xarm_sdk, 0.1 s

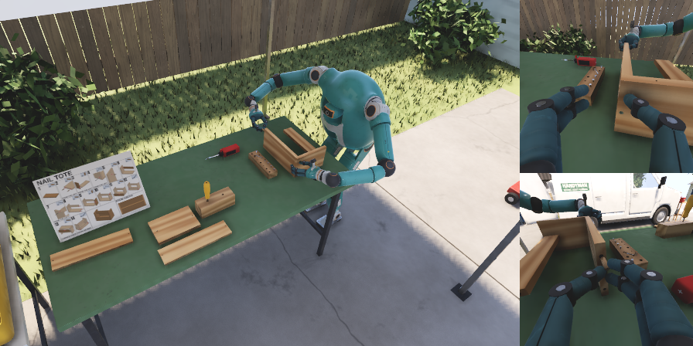R 511 -195 112, 23 95 -22, 97 -23 0, 0, tips 0 -9 145, 12 10 147, -12 5 146. L 537 187 119, 17 -95 -25, -99 -17 -3, 49, tips 0 34 145, 12 -33 146, -12 -33 146. Base. Camera 1526 1211 1359, -43 -59 -68, -83 55 5
right.set_servo_cartesian([510.7, -194.9, 111.6, -179.7, -77.1, 76.2])
right.set_gripper_position(0)
right.move_thumb(0.0, -8.9, 144.9)
right.move_index(11.5, 9.6, 146.8)
right.move_middle(-11.5, 5.5, 146.1)
left.set_servo_cartesian([536.8, 187.0, 118.7, -172.6, -75.6, -87.5])
left.set_gripper_position(332)
left.move_thumb(0.0, 33.6, 145.2)
left.move_index(11.5, -32.7, 146.4)
left.move_middle(-11.5, -32.7, 146.1)
base.move(0.0, 0.0, 0.0)

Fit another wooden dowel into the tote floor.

right.set_servo_cartesian([509.9, -192.1, 113.3, -180.0, -77.4, 76.0])
right.move_thumb(0.0, -7.2, 144.4)
right.move_index(11.5, 6.0, 145.0)
right.move_middle(-11.5, 5.4, 146.1)
left.set_servo_cartesian([536.7, 186.3, 118.6, -172.6, -75.6, -87.4])
left.set_gripper_position(341)
left.move_thumb(0.0, 35.1, 145.7)
left.move_index(11.5, -33.6, 146.4)
left.move_middle(-11.5, -33.0, 146.1)
base.move(0.0, -0.1, 0.0)
